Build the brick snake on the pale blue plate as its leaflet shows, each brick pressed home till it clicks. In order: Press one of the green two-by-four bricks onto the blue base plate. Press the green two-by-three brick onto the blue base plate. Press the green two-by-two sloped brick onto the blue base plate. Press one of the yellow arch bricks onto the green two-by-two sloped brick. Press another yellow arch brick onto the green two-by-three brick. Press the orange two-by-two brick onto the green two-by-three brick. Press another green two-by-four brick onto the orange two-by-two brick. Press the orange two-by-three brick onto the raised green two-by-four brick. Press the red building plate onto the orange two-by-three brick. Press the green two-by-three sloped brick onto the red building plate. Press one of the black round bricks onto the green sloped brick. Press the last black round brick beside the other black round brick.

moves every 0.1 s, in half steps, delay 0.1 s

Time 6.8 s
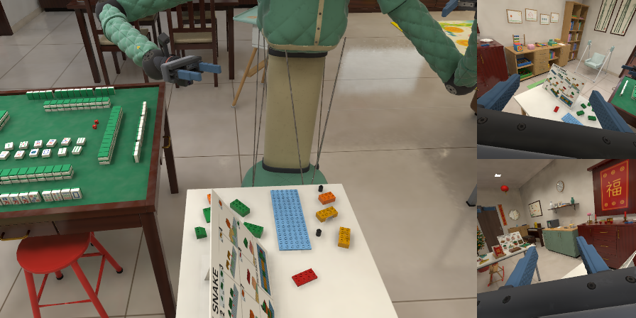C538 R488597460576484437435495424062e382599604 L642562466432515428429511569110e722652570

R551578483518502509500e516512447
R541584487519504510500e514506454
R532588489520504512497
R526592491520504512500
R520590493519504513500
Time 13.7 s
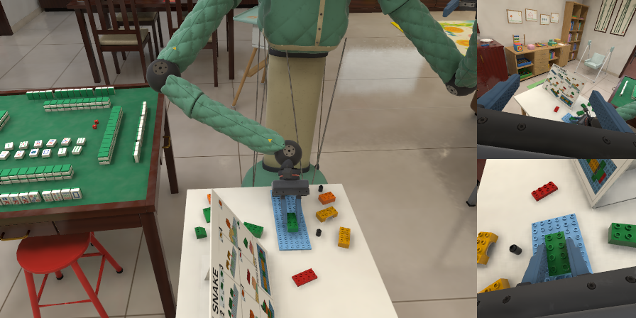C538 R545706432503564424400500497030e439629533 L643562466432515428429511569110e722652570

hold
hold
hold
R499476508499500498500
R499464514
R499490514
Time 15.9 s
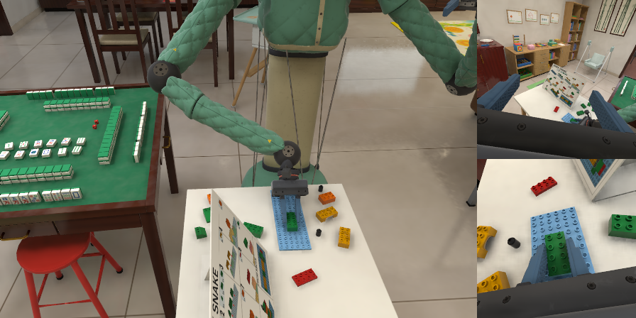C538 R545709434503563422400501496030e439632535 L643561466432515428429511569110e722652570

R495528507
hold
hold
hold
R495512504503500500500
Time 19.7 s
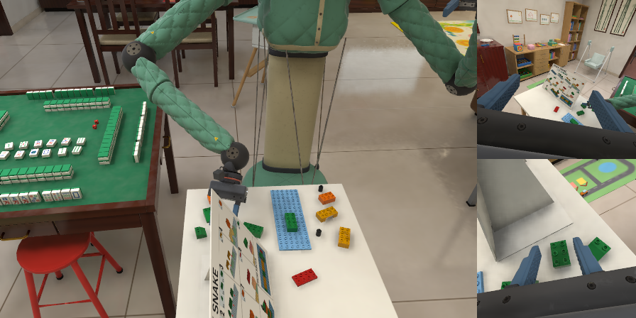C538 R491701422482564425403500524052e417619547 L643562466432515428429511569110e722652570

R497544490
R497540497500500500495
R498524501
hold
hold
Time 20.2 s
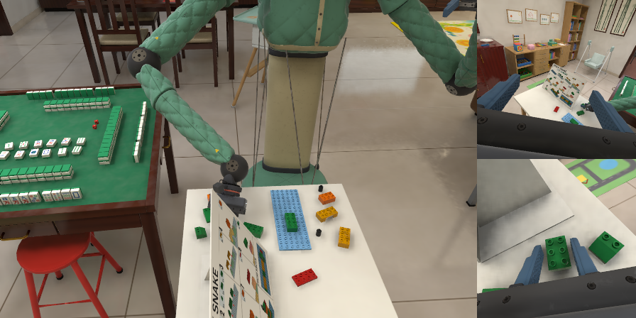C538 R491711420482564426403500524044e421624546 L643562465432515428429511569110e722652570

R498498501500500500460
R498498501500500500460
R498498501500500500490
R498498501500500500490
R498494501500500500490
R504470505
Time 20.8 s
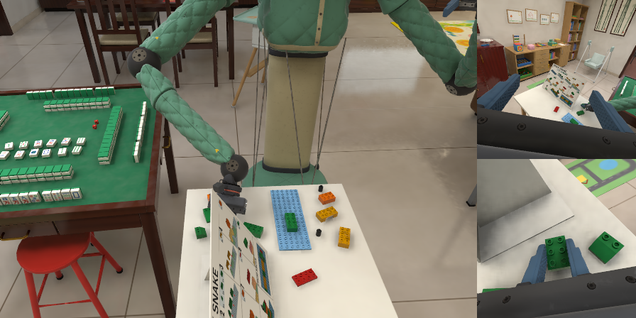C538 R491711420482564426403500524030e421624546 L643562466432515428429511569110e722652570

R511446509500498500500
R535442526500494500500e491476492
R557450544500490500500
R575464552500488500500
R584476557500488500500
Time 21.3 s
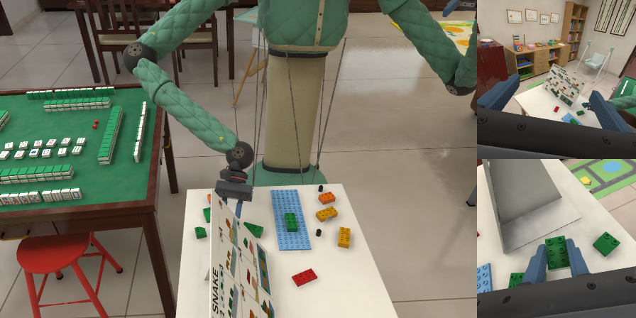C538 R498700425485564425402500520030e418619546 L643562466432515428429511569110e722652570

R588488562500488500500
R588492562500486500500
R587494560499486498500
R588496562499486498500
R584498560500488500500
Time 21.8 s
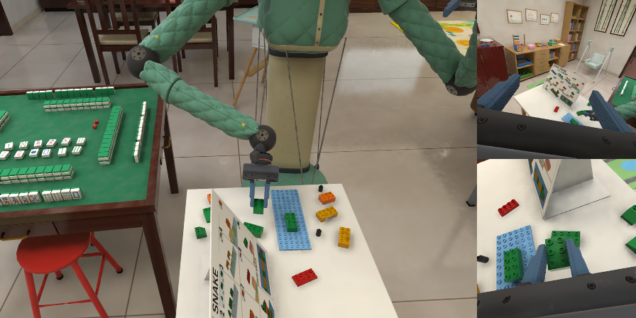C538 R522696441494564423400500508030e421623545 L643562466432515428429511569110e722652570

R583502559500488500500
R572514552500490500500e534522485
R559526542500490500500
R536538527
R513546513
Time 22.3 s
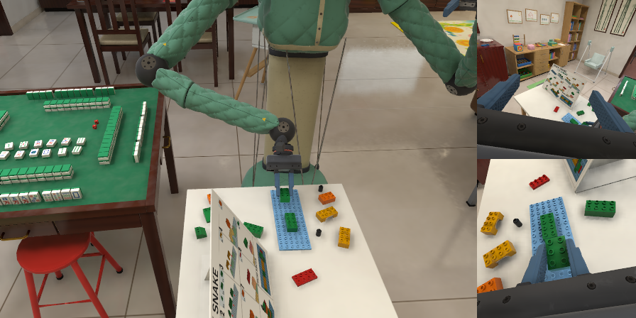C538 R543699455502564423400500497030e429629542 L643562466432515428429511569110e722652570

R501528504
R500506503
hold
hold
R498502501499498498500
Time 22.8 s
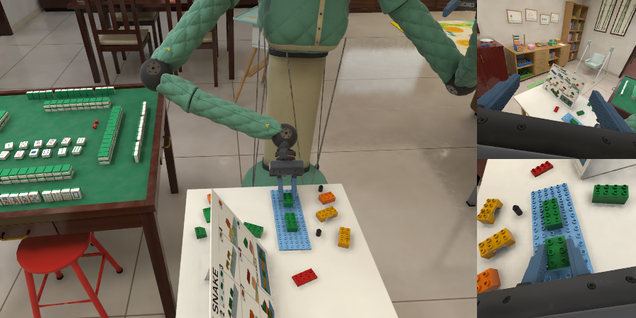C538 R545706456502564423400500497030e431633543 L643562466432515428429511569110e722652570

R497506503
R497506503
R498504501
R498504501
R500504503
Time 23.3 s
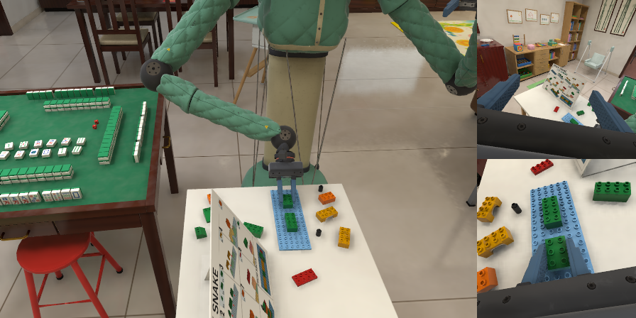C538 R544708456503564423400500496030e431633543 L643562466432515428429511569110e722652570

R500508503
R498516504503500500500
R497522503
R497524503506500501500
hold
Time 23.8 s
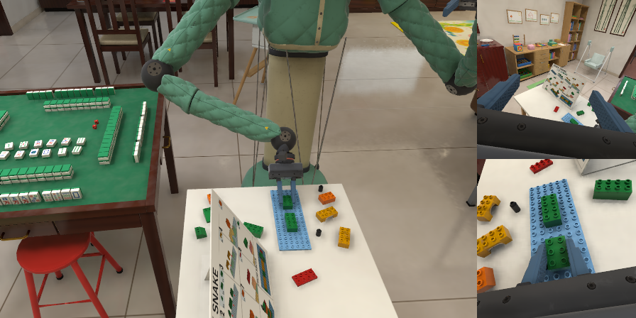C538 R544709456503564423400500496030e432634543 L643562466432515428429511569110e722652570

hold
R497510503503500500500
R498500501500500500511
R498498501
hold
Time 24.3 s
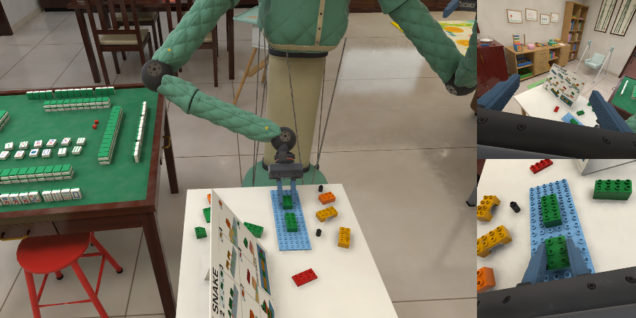C538 R544709456503563423400500496030e432634543 L643562465432515428429511569110e722652570

hold
R498490504
R496464501499498498500
R489442496497492500500
R475446489494480499500
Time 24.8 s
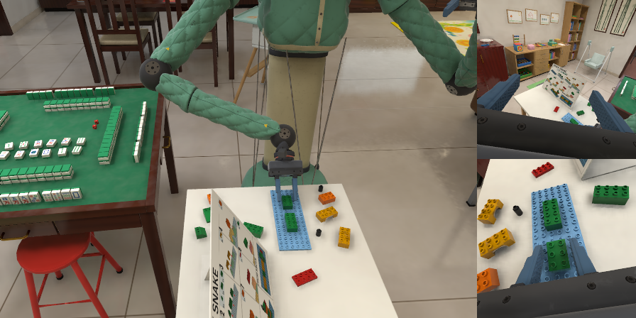C538 R544704456505563422400501494041e430633543 L643562466432515428429511569110e722652570

R462462482492468499500
R454476479490462498500
R454484479492462496503
R454490479491460495500
R455492480491460495500
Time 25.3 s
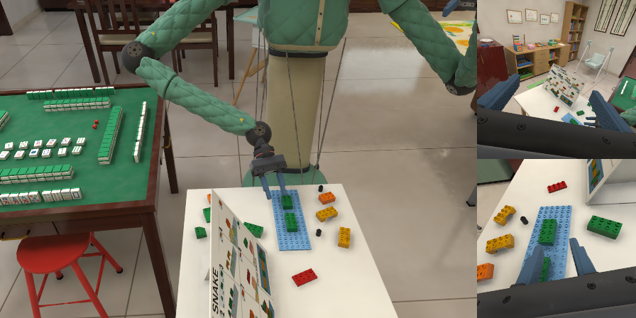C538 R534697450529557423406500465043e416620548 L642562466432515428429511569110e722652570

R455494483491462495500
R453494482493462495500
R451494481495460497500
R453494482496460495500
R453498484497460497503
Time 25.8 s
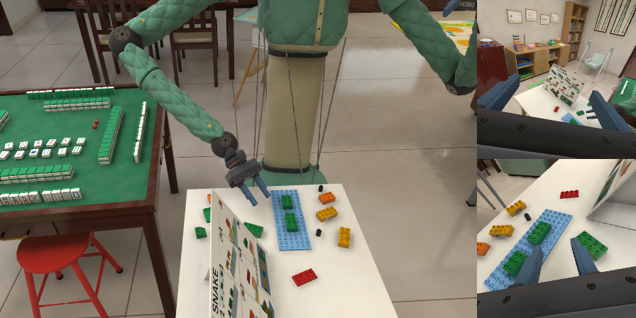C538 R522696445557550435425500433044e406609554 L643562466432515428429511569110e722652570

R452494483497460497500
R452494483499462498500
R452496486501462502500
R450496487503460503500
R452496486503460503500
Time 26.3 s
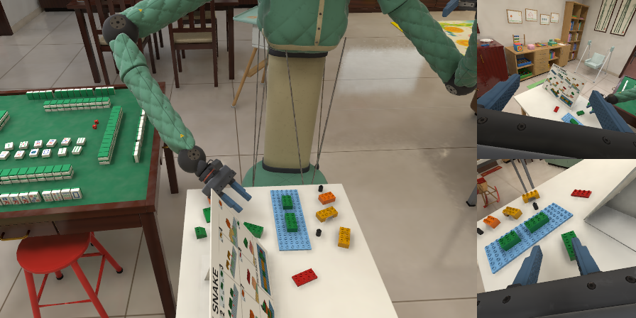C538 R508695440577549460454500411047e405598549 L642562466432515428429511569110e722652570

R449496485502460506500
R449496485502462509503
R449496485502462509500
R450498487502462509500
R449498488501460510500e552498444
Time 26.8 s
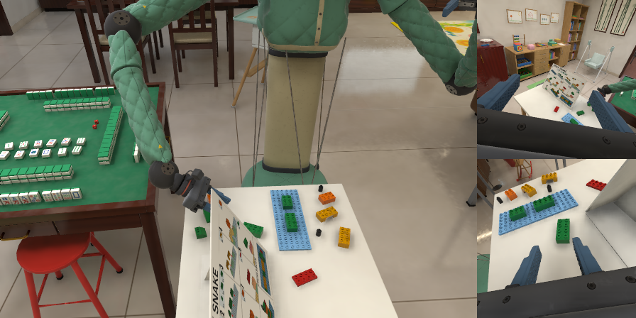C538 R494695436583555491489500401050e411592540 L642562466432515428429511569110e722652570

R447498487499462511500e555500444
R449500485499462511500e562508443
R450506484499462511500e570518444
R459520488498468510500e571532448
R471532493498478507500e566540458
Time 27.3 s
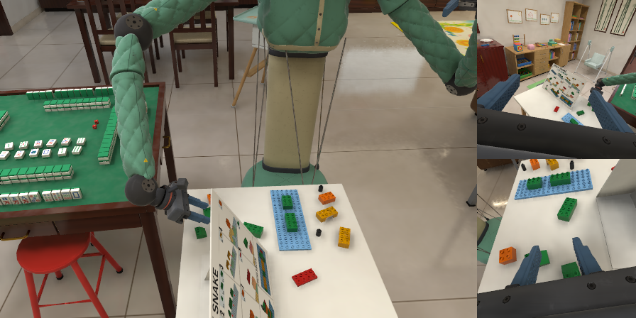C538 R480697432576562519524501403050e423591528 L642562466432515428429511569110e722652570

R485522497
R497506503498496501500
hold
R501498504500500500500
R500500500
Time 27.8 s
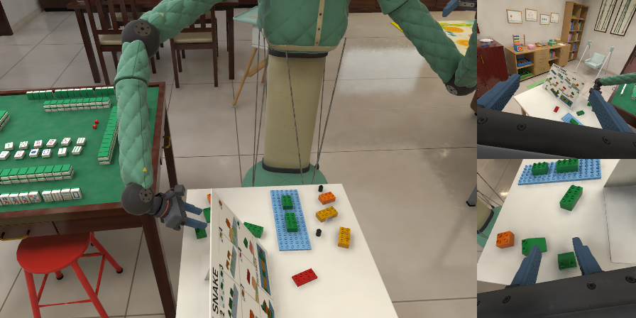C538 R477701431573564524532500405050e429594524 L642562466432515428429511569110e722652570

R499518493500502500500
R500536487498504501494
R501542492
R499538496500502500500
R500522500
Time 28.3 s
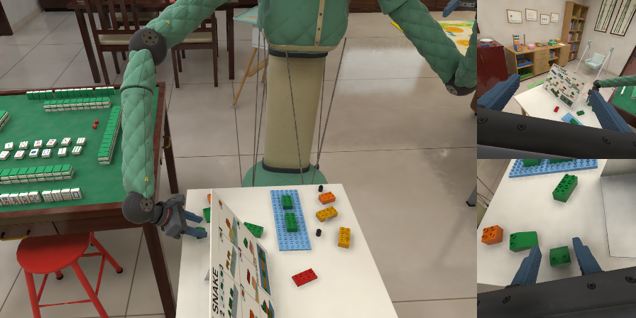C538 R477709429573564523530500405050e433600522 L643562465432515428429511569110e722652570

hold
hold
R498496504500500500460
R500498503500500500460
R500498503500500500490
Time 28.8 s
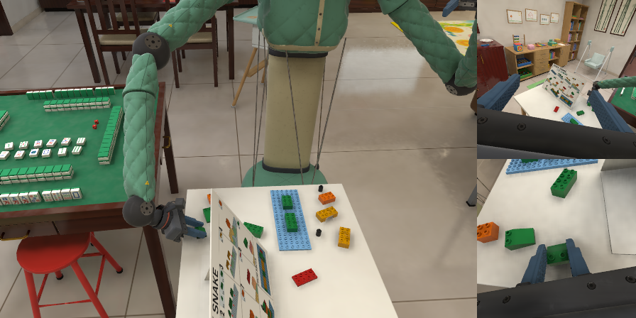C538 R477711429573564523529500404031e436603521 L642562466432515428429511569110e722652570

R500498503500500500490
R501492504500500500490
R507468505500504500500
R514442507500510500500
R529440513498522501500e454452517
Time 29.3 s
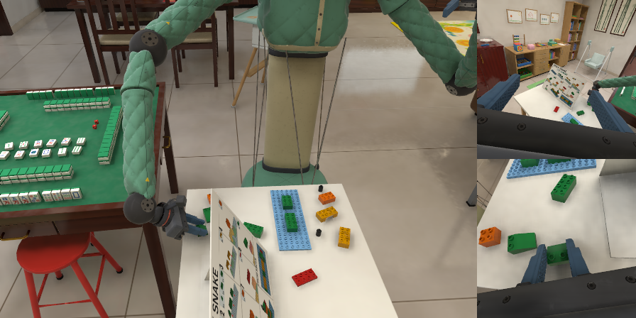C538 R478707429574564521527501404031e433601522 L643562465432515428429511569110e722652570

R548452517498532501500
R558466519499538498500
R559478518500540497500
R557488518500540497500
R557492518500540500500e480490517
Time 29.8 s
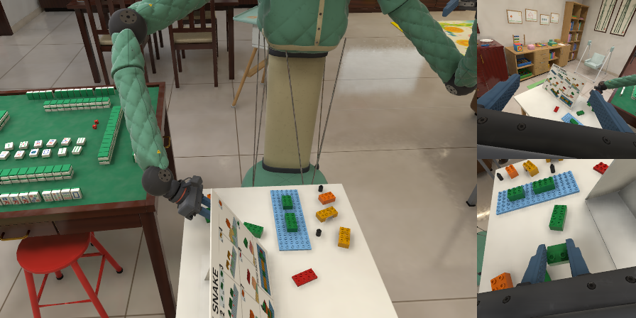C538 R492697433577564498497500400031e418588532 L643562466432515428429511569110e722652570

R555494516500540500500e488488510
R556494514500540500500e494492505
R556496511500540500500e503494495
R552496506500540500500e511492485
R551494499497540500500e519492479
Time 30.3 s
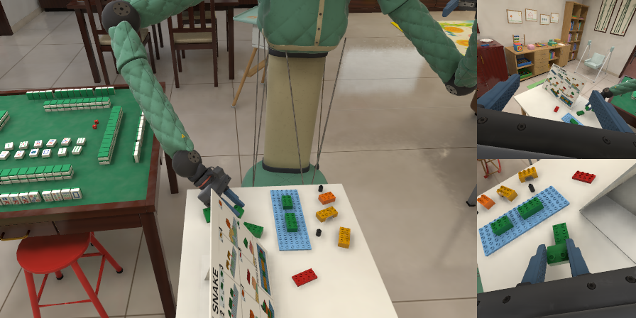C538 R507697436570564470460501408031e412584536 L642562466432515428429511569110e722652570

R551496496498538501500
R552496491500538500500
R551496486500540500500
R548496483500540500500
R546494480500538500500
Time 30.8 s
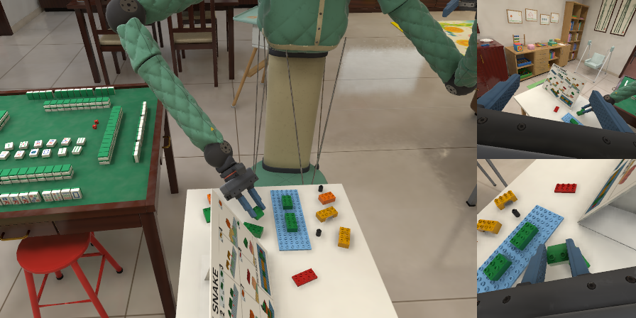C538 R521696433554564446429500429031e419578528 L643562466432515428429511569110e722652570

R546496474500540500500
R547494469498540501500
R546496467498540501500e574514449
R544498466500538500500e565536462
R544500466500540500500e569544464
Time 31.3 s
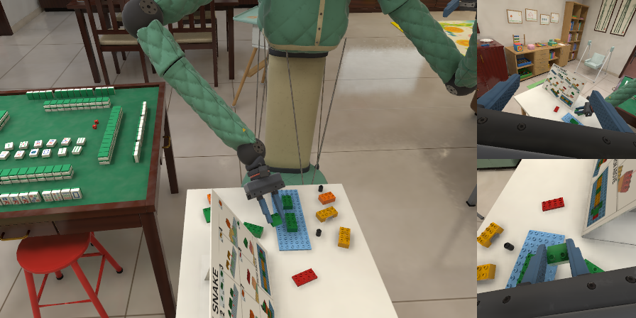C538 R533696424531564430409500460031e435576516 L643562466432515428429511569110e722652570

R544500466500540500500e576534460
R543512467498538501500e586540460
R541524468498536501500
R529536478500526500500
R512546493500512500500
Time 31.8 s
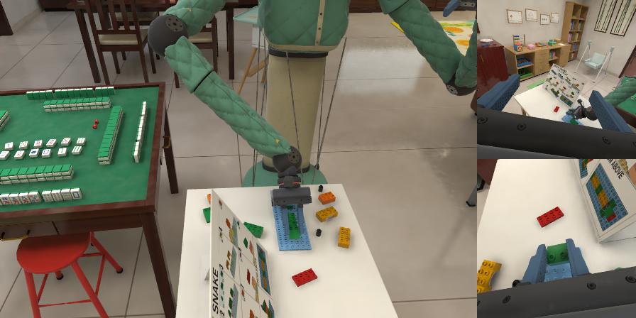C538 R545700415505564424400500493031e453586506 L643562465432515428429511569110e722652570

R503530500
hold
hold
hold
hold
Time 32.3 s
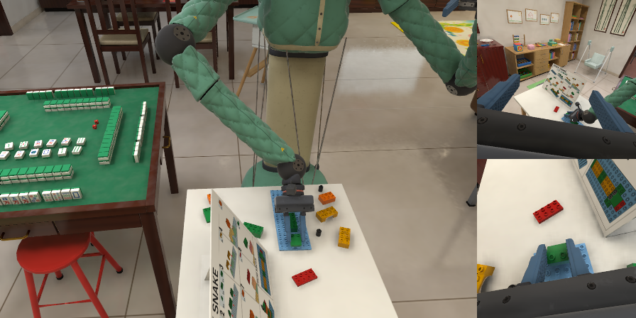C538 R546706414503564423400500496031e458592506 L643562466432515428429511569110e722652570

R498498501
hold
hold
R497496503
R497496503
R497496503
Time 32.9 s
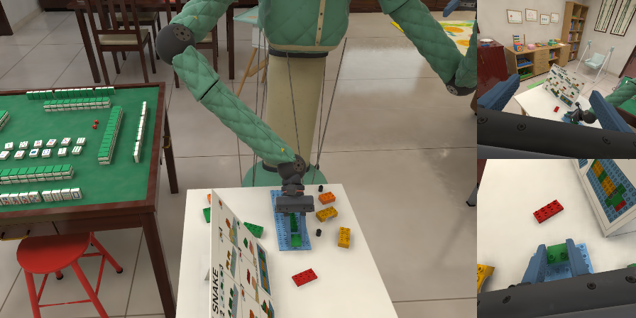C538 R546706414503564423400500496031e458592506 L643562466432515428429511569110e722652570

hold
hold
R498502501
R498506501
R500506503
R498504501
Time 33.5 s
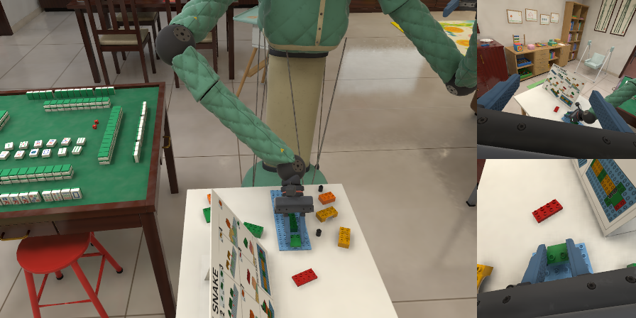C538 R546707414503564423400500496031e458593506 L643562466432515428429511569110e722652570

R498502501
R498504501
R497508503
R497512503502500499500
R497518503
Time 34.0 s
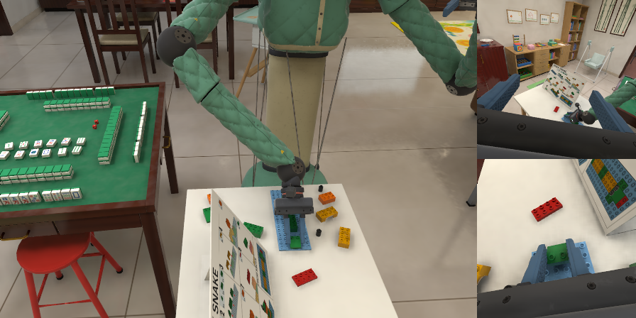C538 R546708414503564423400500496031e458594506 L643562466432515428429511569110e722652570

R497518503503500500500
R497516503
hold
hold
R497508503
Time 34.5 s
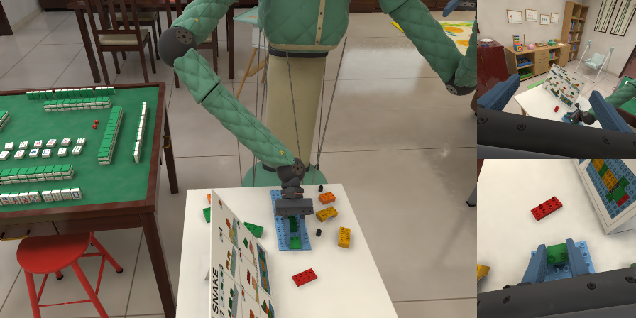C538 R546709414503564423400500496031e459595506 L643562466432515428429511569110e722652570

R497500503500500500511
R497498503
hold
hold
R499490506
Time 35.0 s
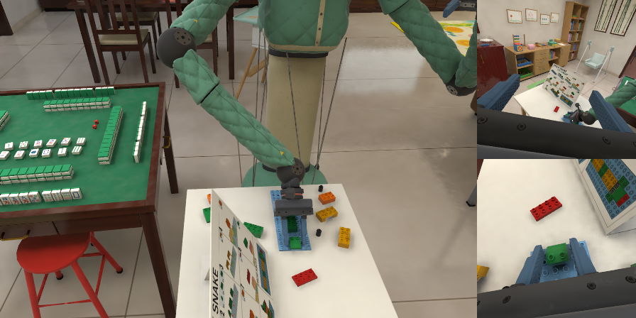C538 R546709414503564423400500496042e458595506 L643562465432515428429511569110e722652570

R504466505500502500500
R511442504500504500503e514470486
R543440508500512500500e539474478
R577456514500520500503e572496471
R598472520500524500500
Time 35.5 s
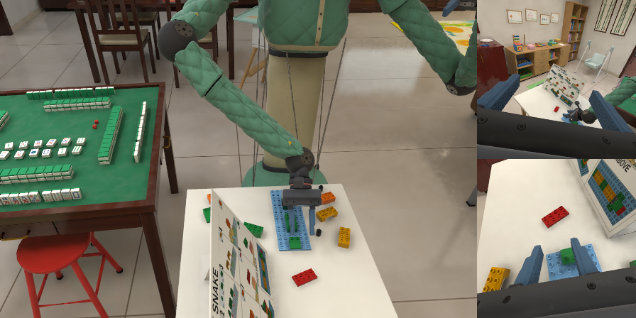C538 R553699415499564423400501502048e460589504 L643562466432515428429511569110e722652570

R603482521500528500503
R603492521501528502500
R598498520501526502500e617538484
R571514516500520500500e597538492
R544526513499512498500
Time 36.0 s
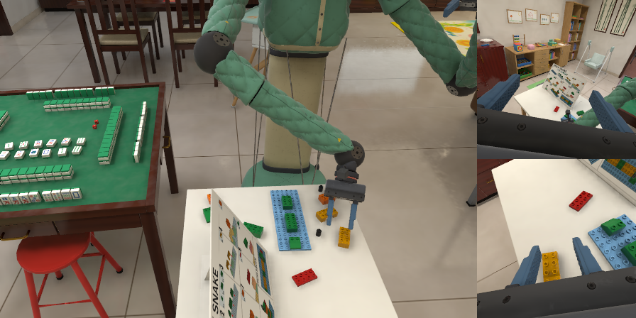C538 R579697420480565426403500526051e486595498 L643562465432515428429511569110e722652570

R519522507500506500500
hold
hold
hold
hold
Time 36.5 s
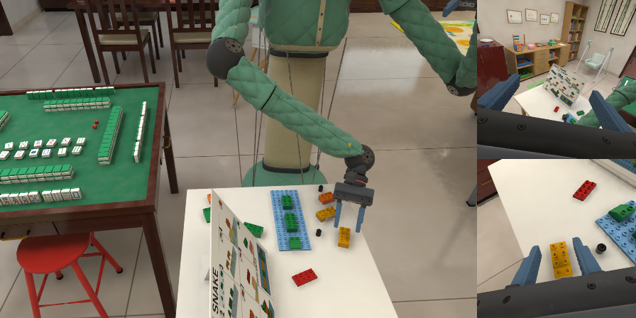C538 R583701421477565427405500530051e494599497 L643562466432515428429511569110e722652570

hold
R500516503499498498497
R500536503499498498493
R497544503500498500500
R498540501500496500500
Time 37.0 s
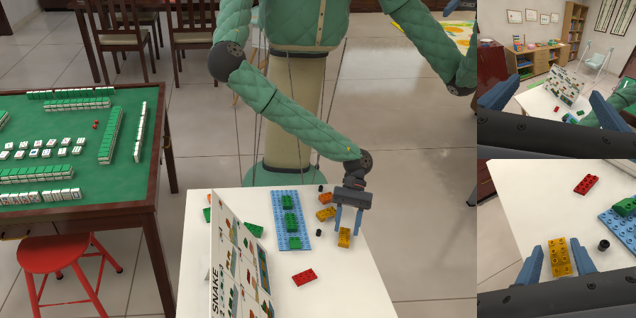C538 R584706421478564427404500529044e495602498 L643562466432515428429511569110e722652570

R498522501
hold
hold
R500496503500500500460
R500496503500500500460
